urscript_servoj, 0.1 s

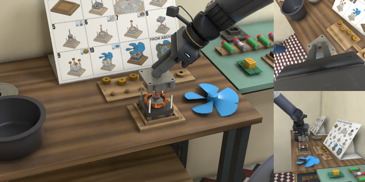R joints 22 22 109 61 39 78, 502 -48 153, 56 37 -74, 56 -83 1, 23. Torso joints 460. Base. Camera -61 797 772, 49 -66 -56, -80 -60 1
servoj([0.3897, 0.3900, 1.9011, 1.0566, 0.6890, 1.3566])
rq_move(201)
set_torso([0.460])
set_base([0.000, 0.000, 0.0000])

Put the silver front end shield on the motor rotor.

servoj([0.3916, 0.4002, 1.9052, 1.0725, 0.6827, 1.3347])
rq_move(255)
